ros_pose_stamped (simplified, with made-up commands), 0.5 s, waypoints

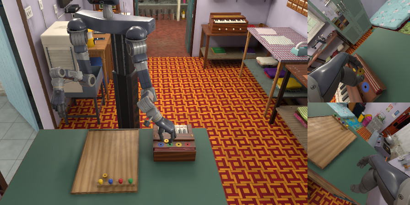R 440 -118 998, 0 0 -100, 86 50 0, 64, tips 15 7 125, 24 86 125, 6 86 125, -10 40 66, -22 39 59. L 412 535 978, 0 0 -100, 20 -98 0, 18, tips 15 -30 125, 24 -64 126, 6 -62 125, -10 -42 56, -22 -42 51. Base. Camera 1338 856 1890, -76 -32 -56, -39 92 0
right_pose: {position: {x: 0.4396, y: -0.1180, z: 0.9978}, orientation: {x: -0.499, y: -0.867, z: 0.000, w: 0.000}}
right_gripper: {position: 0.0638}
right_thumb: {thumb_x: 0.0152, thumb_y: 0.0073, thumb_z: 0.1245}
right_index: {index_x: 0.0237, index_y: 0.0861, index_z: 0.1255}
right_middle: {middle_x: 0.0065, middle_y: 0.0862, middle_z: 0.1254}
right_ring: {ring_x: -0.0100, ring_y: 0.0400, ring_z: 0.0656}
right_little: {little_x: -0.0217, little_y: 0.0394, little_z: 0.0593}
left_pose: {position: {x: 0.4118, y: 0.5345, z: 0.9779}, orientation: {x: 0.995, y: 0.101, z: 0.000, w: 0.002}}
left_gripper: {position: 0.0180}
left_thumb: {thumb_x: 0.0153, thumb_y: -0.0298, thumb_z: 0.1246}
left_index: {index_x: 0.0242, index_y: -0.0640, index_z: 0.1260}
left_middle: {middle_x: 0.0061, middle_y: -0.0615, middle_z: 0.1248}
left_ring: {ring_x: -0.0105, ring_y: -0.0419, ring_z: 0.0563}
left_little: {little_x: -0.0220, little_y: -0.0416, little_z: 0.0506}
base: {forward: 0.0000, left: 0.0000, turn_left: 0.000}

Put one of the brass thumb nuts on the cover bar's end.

right_pose: {position: {x: 0.4396, y: -0.1179, z: 0.9978}, orientation: {x: -0.499, y: -0.867, z: 0.000, w: 0.000}}
right_gripper: {position: 0.0640}
right_thumb: {thumb_x: 0.0152, thumb_y: 0.0076, thumb_z: 0.1245}
right_index: {index_x: 0.0237, index_y: 0.0860, index_z: 0.1255}
right_middle: {middle_x: 0.0064, middle_y: 0.0863, middle_z: 0.1254}
right_ring: {ring_x: -0.0101, ring_y: 0.0400, ring_z: 0.0654}
right_little: {little_x: -0.0214, little_y: 0.0395, little_z: 0.0593}
left_pose: {position: {x: 0.2895, y: 0.6150, z: 0.9790}, orientation: {x: 0.936, y: 0.351, z: -0.002, w: 0.004}}
left_gripper: {position: 0.0032}
left_thumb: {thumb_x: 0.0169, thumb_y: -0.0438, thumb_z: 0.1207}
left_index: {index_x: 0.0228, index_y: -0.0551, index_z: 0.1237}
left_middle: {middle_x: 0.0059, middle_y: -0.0573, middle_z: 0.1233}
left_ring: {ring_x: -0.0102, ring_y: -0.0417, ring_z: 0.0565}
left_little: {little_x: -0.0216, little_y: -0.0416, little_z: 0.0505}
